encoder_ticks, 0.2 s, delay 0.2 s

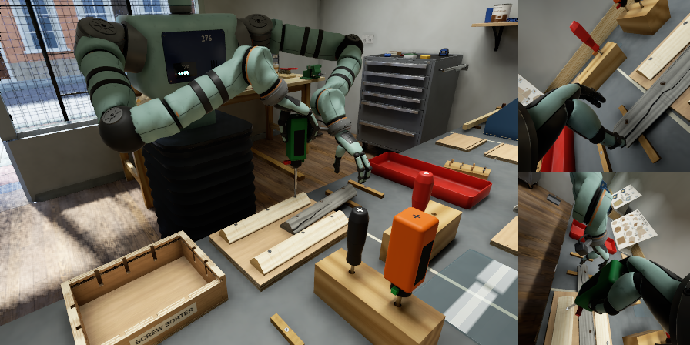R joints 59 21 -49 104 80 -91 50, 411 85 1010, -10 6 -99, 54 84 0, 37, tips 11 15 104, 17 63 105, 4 66 105. L joints 59 65 -81 115 49 -71 106, 468 225 887, 0 0 -100, -100 -3 0, 67, tips 13 0 105, 18 -80 105, 3 -79 105. Torso joints 309. Base. Camera 933 -387 1251, -75 51 -43, 58 81 -5
2725,2283,1487,3233,2960,1017,2619,37,11,15,104,17,63,105,4,66,105,2724,2783,1123,3356,2601,1242,3253,67,13,0,105,18,-80,105,3,-79,105,309,0,0,2048

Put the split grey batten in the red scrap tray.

2783,2320,1518,3243,3035,980,2667,22,14,40,97,17,46,101,4,58,103,2723,2784,1123,3358,2599,1241,3255,68,13,1,104,18,-80,105,3,-80,105,310,0,0,2048
